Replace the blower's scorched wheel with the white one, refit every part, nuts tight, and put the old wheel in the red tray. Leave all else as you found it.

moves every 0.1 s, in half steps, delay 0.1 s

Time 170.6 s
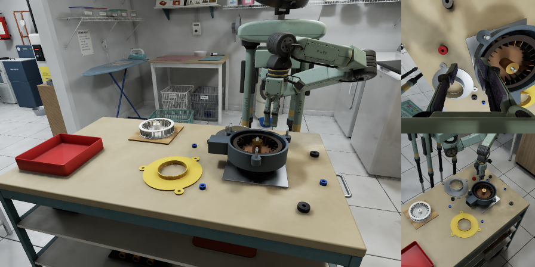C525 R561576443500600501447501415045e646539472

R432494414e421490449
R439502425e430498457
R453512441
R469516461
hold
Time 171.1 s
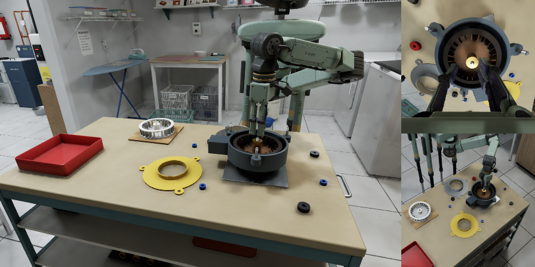C525 R546576424500600501448501415045e627537459

hold
hold
hold
R499518498
R500534500
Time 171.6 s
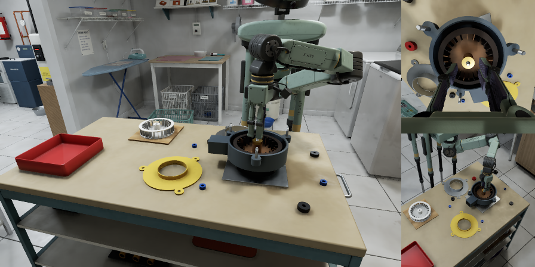C525 R545578423500600500448500415045e625538458

R500534500
R500526500
R500514500
hold
hold
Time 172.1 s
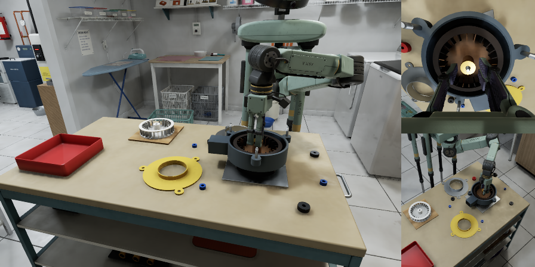C525 R545584423500600500448500415045e626541457

R500500500500500500474
hold
hold
hold
hold
hold
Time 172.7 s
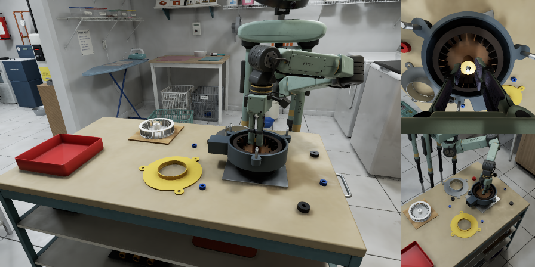C525 R545584423500600500448500415029e626541457

hold
hold
hold
hold
R500486500
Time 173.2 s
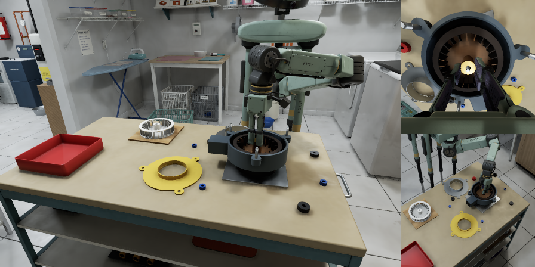C525 R545584423500600500448500415029e626541457

R502468499
R502458499
R505458494
R520474475
R536488455
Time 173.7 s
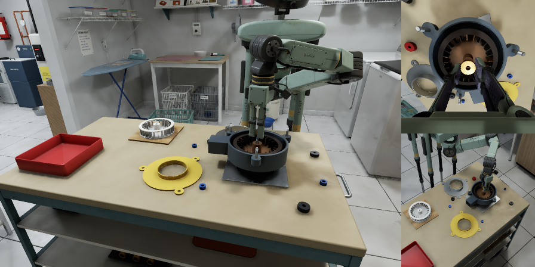C525 R546575422500600500447500415029e625537459

R554496437
R563500426
R566504421
R562506424e505518494
R561518427
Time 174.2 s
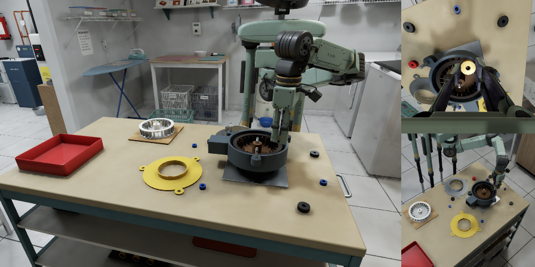C525 R561575403500600501448501415029e628540458

R561532427497500499500
R555550433
R547566444
R533580458
R524590470
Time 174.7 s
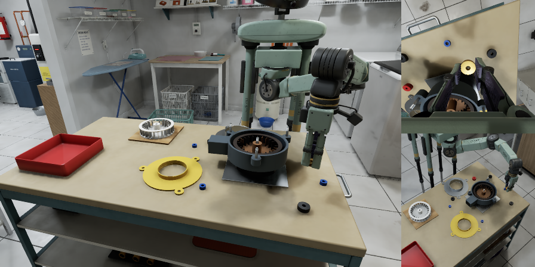C525 R575585387500600501448501415029e628547456

R514586483
R506576492
R501552497
R500532500
R500514500
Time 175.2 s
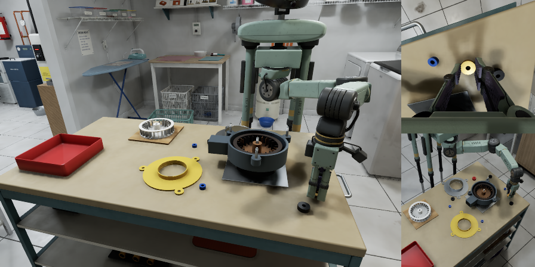C525 R579606382500600500447500415029e631557455

hold
hold
R500502500500500500516
hold
R500500500
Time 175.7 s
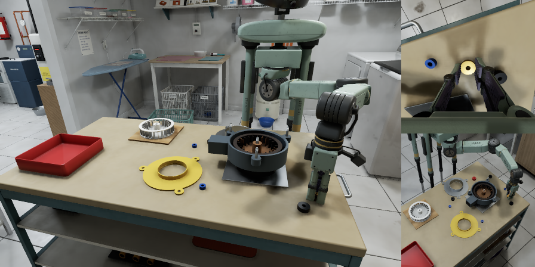C525 R579608382500600500447500415030e632558455

hold
hold
hold
R500486500
R500462500
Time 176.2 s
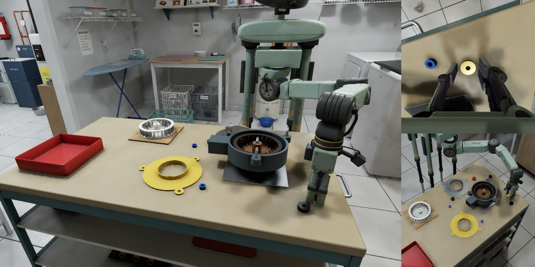C525 R579608382500600500448500415045e632558455

R495434506
R486414517
R474408531
R462416545
R451434557e494470508
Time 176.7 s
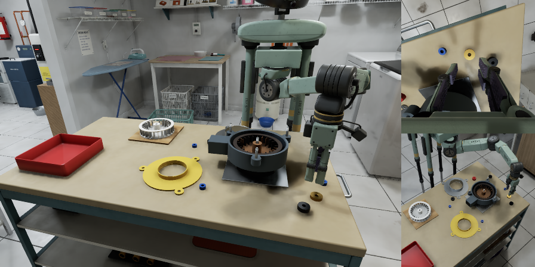C525 R576590386500600500448500415045e630548456

R440448571
R434466579
R433480581
R432490579
R432498579
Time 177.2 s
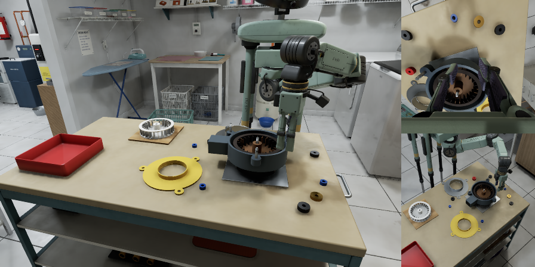C525 R560577405501600499448500415045e629541459

R437500574
R447502560
R469502537
R488500514
R497500503
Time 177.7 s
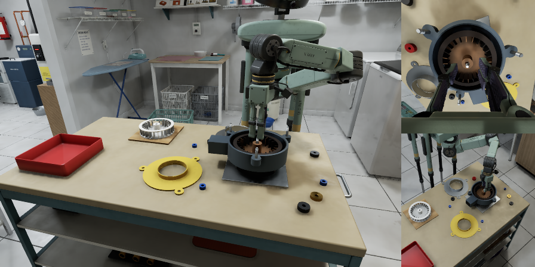C525 R545577422501600499448500415045e625537459

hold
hold
R500518500
R500538500e508524493
R500552500
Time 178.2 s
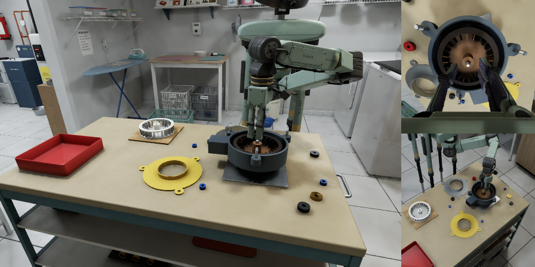C525 R545579423500600500448500415045e625538458

R501554497
R500544500
R500528500
R500514500
hold
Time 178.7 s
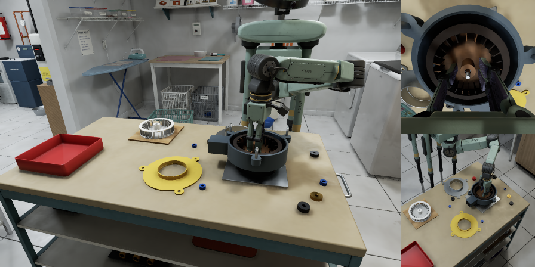C525 R545591423500600500447500415045e627544457

hold
R500500500500500500472
hold
hold
hold
hold
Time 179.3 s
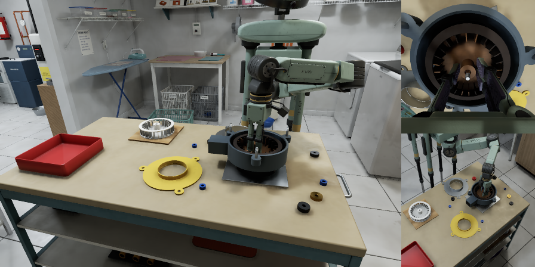C525 R545591423500600500448500415028e627544457

hold
hold
hold
hold
hold
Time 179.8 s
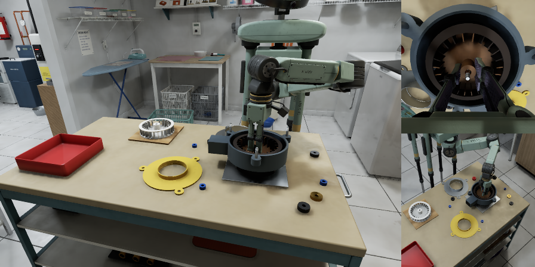C525 R545591423500600500447500415027e627544457

R500484500
R500466500
R500458500
R500456500
R500458500
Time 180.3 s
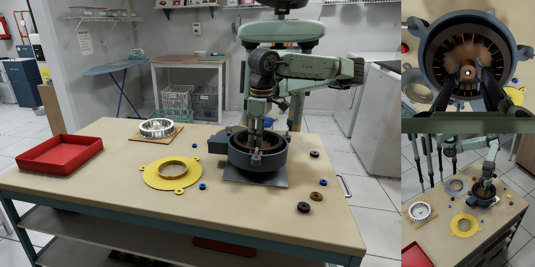C525 R545585423500600500448500415027e627541457

R500460500
R500456500
R494454500500502500500
R471452501500504500500
R445452498500506500500
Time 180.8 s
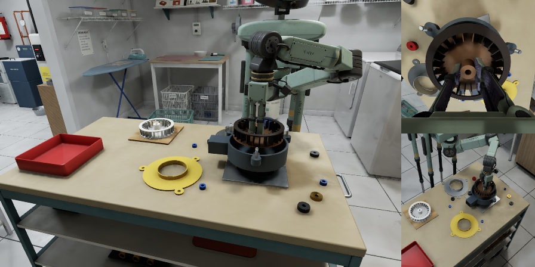C525 R544572423500600500447500415027e622535458

R417464496500508500500e420486479
R400480495500508500500e404494475
R391492494498506501500e399496479
R391498494498506501500
R392502496498508501500
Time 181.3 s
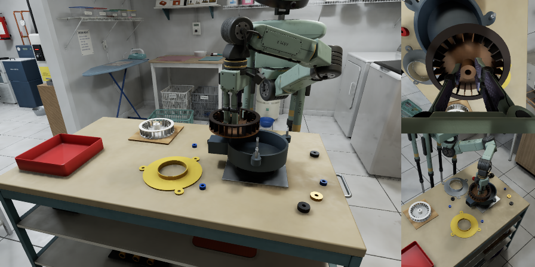C525 R522566421500600501442501419027e602532454

R392506496498508501500
R391512494499506503500
R395516493499506503500
R394524495498508501500
R396534494498506501500
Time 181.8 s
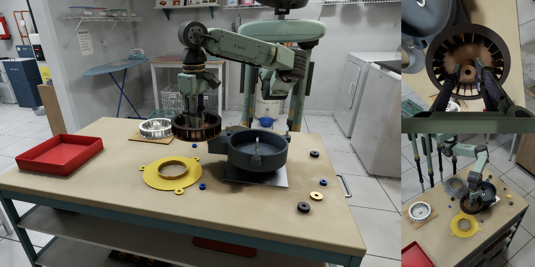C525 R493568420500600501436501423027e572534453

R408550495498506501500
R421564495498506501500
R450564494498506501500
R474558498499508503500
R493534498
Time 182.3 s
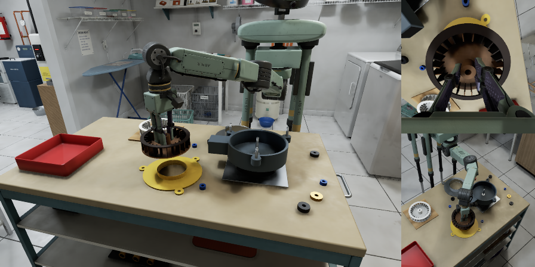C525 R470583419501600500431501427027e549544457

R499512498
hold
hold
B500499500
B500496500
B500492500
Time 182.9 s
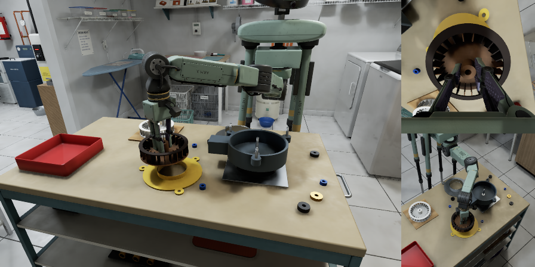C525 R469586419500600500430500428027e549545457

B500488500
B500484500
B500481500
B500477500
B500473499
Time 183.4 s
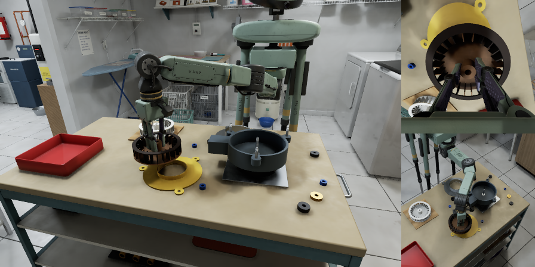C525 R462586421500600500430500428027e540545459

B500470499
B500468500
B501466500
B501463500
B500460500
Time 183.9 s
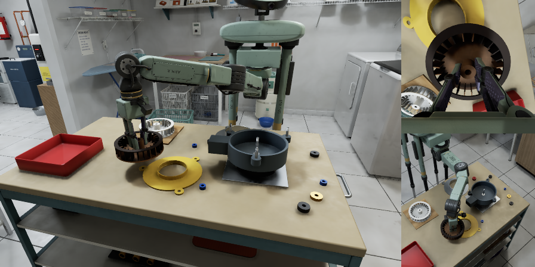C525 R446586425500600500430500429027e526545463

B500459499
B500458499
B500457500
B500457500
B500456499
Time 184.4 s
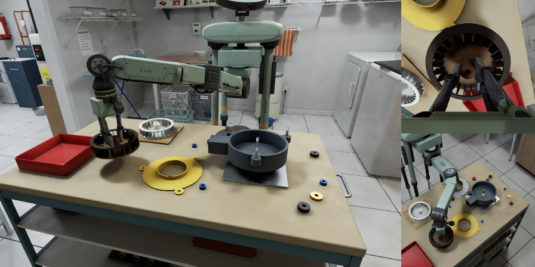C525 R424586432500600500430500429027e504545469

B500457499
B501456500
B501458500
B500459500
B500461499
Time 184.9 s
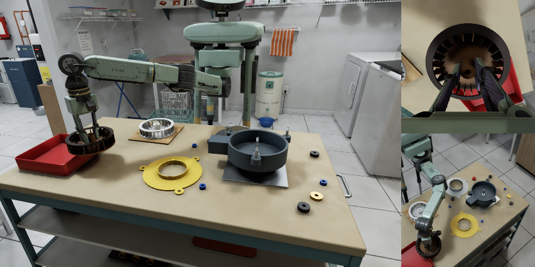C525 R401586438500600500430500429027e481545476

B500463499
B500465500
B500468500
B500471500
B500474500
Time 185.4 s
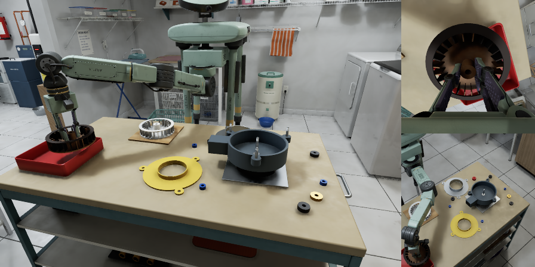C525 R381586444500600500430500429027e461545481

B500477500
B500480499
B500484500
B500489500
B500493500
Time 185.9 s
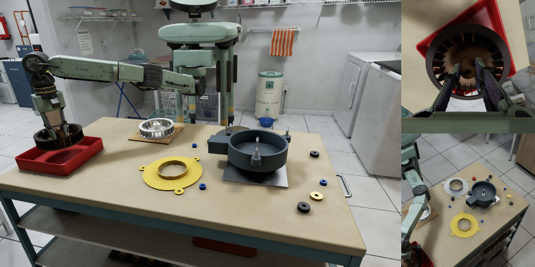C525 R369586447500600500430500429027e450545485

hold
hold
hold
hold
hold
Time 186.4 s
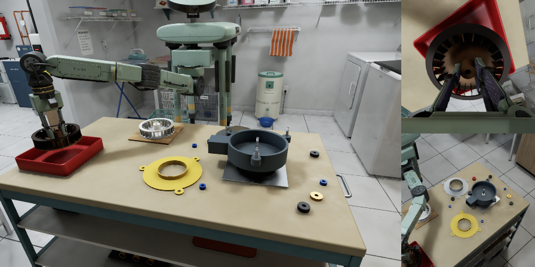C525 R368586448500600500430500429027e448545485

R503514495
R504532492
R504548492
R501554497
R500552500
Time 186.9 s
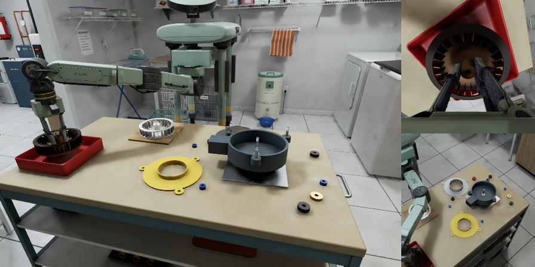C525 R369592447500600500430500429027e450548483

R501544502
R500532500
R500518500
R500508500
hold
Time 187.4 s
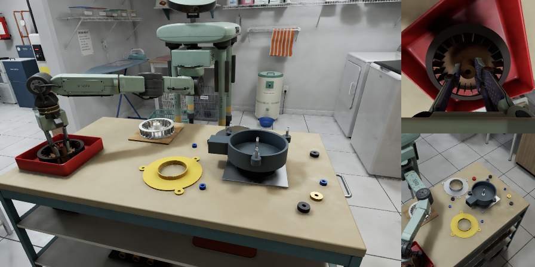C525 R369603447500600500430500429027e452553481

hold
R501500502500500500518
hold
hold
hold
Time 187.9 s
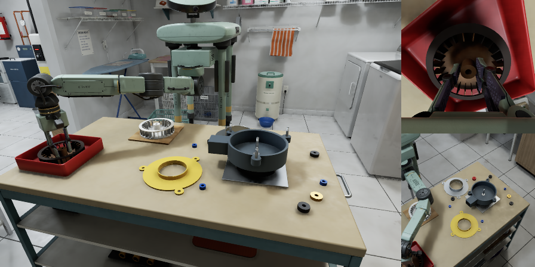C525 R369603447500600500430500429037e452553481

hold
hold
R500496500
R500476500
R500452500
R505436503500502500500
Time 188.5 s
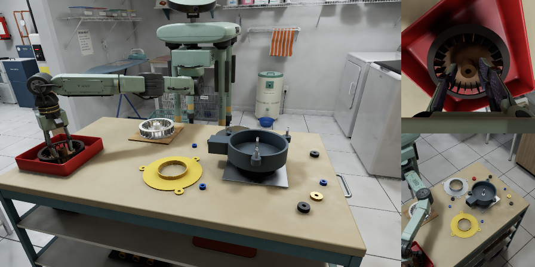C525 R369602447500600500430500429045e452552481

R513436509
R536458522500504500500
R560484538500506500500
R577498547
R584500554502504499500
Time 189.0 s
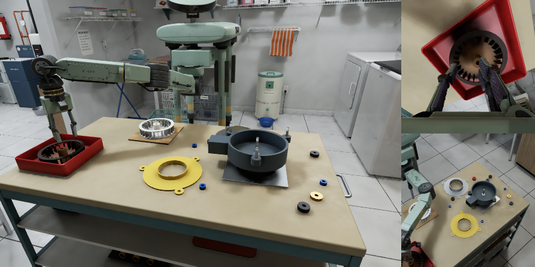C525 R376589452500600500427499431045e461544480

R589502556502506499500
R590502556
R589502556502504499500
R589502556502506499500
R589502556e588502506
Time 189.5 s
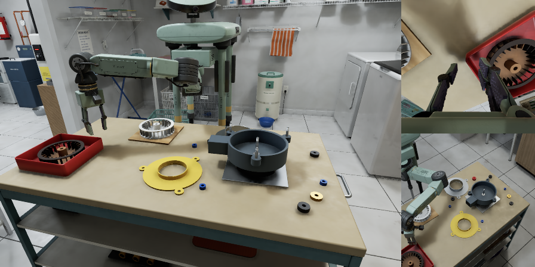C525 R400589467499600499425499434045e489540477

R590502556503504497500
R589504556503506497500
R589504556502506499500
R589506556502504499500
R588506555502504499500
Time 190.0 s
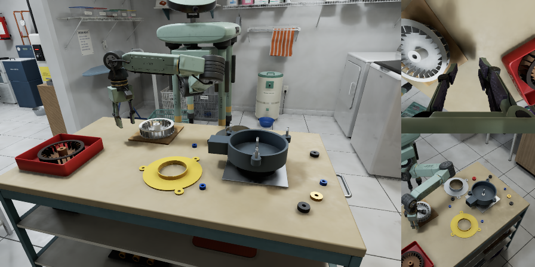C525 R424590482499600499422499438045e514540481

R586508555502504499500e581518532
R584512554501504497500
R568514544503506497500
R550516533
R526512515502502499500
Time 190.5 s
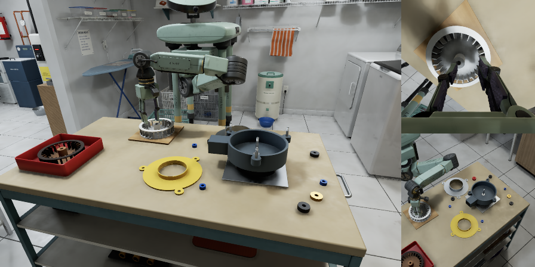C525 R446592496500600499419499441045e535544490

R508504506
R501500502
hold
hold
hold
R500520500
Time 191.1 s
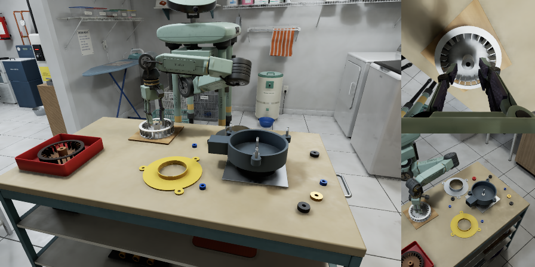C525 R449594498500600500418500442045e538545492

R500540500
R501542497
R500534500
R500518500
hold
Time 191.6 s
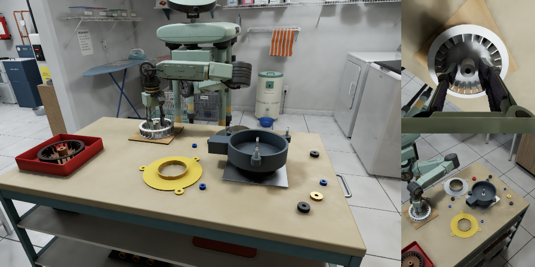C525 R449602498500600500418500442045e539548491

hold
R500498500500500500472
R500500500
hold
hold
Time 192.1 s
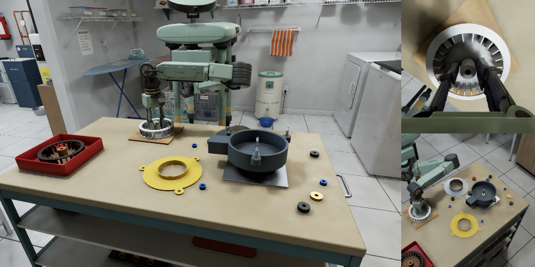C525 R449602498500600500418500442036e539548491

hold
hold
hold
hold
hold
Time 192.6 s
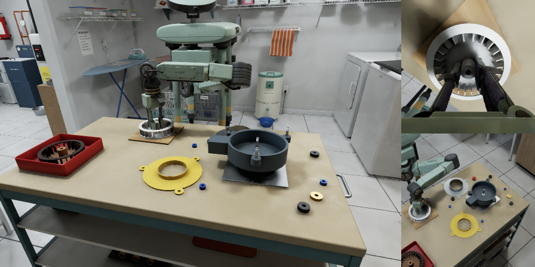C525 R449602498500600500418500442028e539548491

hold
R500476500500496500500e498494501
R499448496500490500500e497480505
R498424488500486500500e495464510
R498408480500484500500e491456513
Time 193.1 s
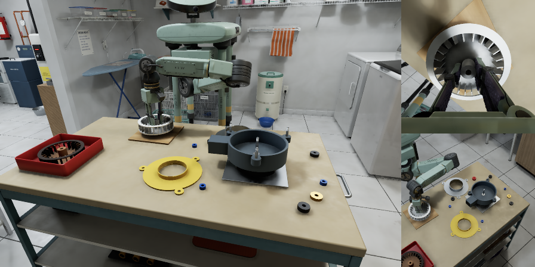C525 R449595497500600500421500438027e539546491

R497404463500484500500e486458510
R494414447500484500500
R493426429500484500500
R491438417499484498500
R490454407499484498500
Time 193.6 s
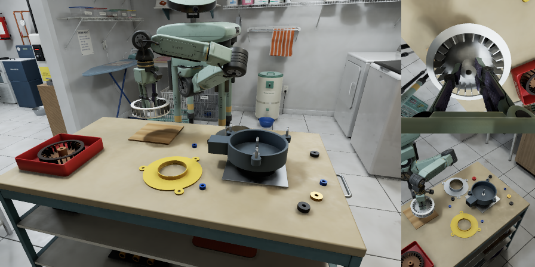C525 R448572483500600501432500427027e535536494

R489468403498484501500
R488478399498482501500e462496480
R489486403498484501500e462502478
R491494415498484501500
R493498435497484499500
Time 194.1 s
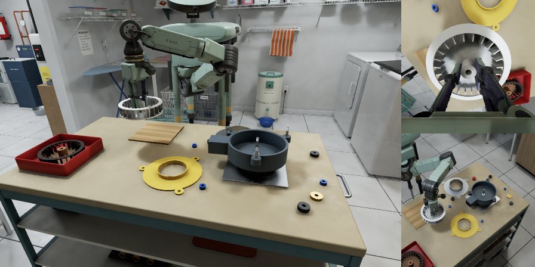C525 R445564455500600502445501416027e523533489

R495500464496490499500
hold
hold
hold
hold
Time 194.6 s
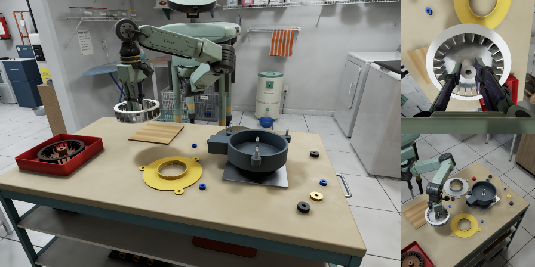C525 R444564451500600500449500414027e521532488

hold
B500501500
B500504500
B500508500
B500512500
B500516500
B500519500
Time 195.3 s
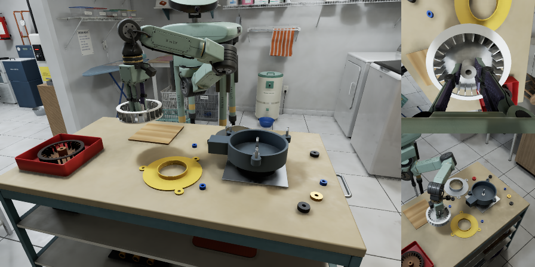C525 R447564450500600500449500414027e524532487

B500523500
B500526500
B499530500
B499533500
B500534501
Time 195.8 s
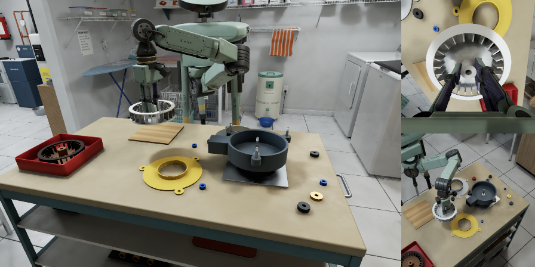C525 R462565446500600500449500414027e541532483

B500536501
B500539500
B500542500
B499542500
B499543500
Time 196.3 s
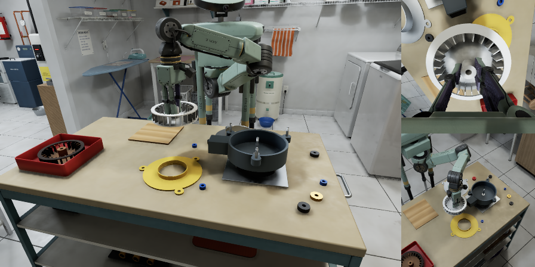C525 R482564440500600500449500414027e562532477

B500543500
B500544500
B500544500
B500543500
B499543500
